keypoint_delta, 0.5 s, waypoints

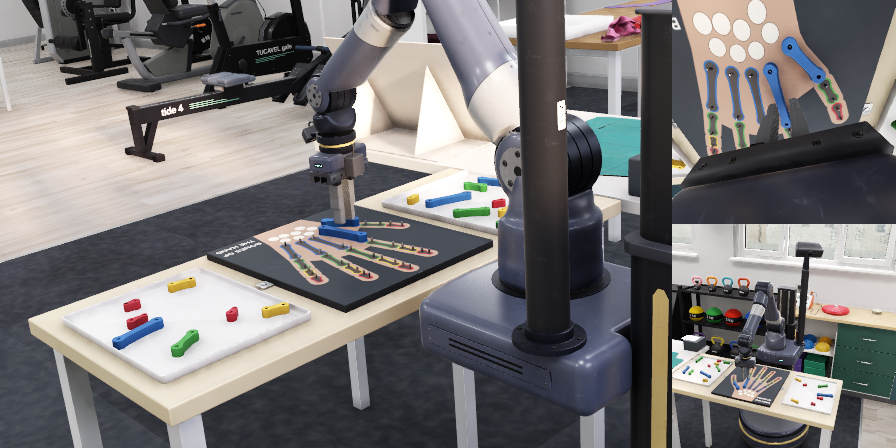R -36 520 1589, 0 100 0, 61 0 80, 18. Base. Camera 1375, -3 32 95, 100 10 0

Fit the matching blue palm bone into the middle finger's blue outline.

R623491603520499492478500508 B500500500
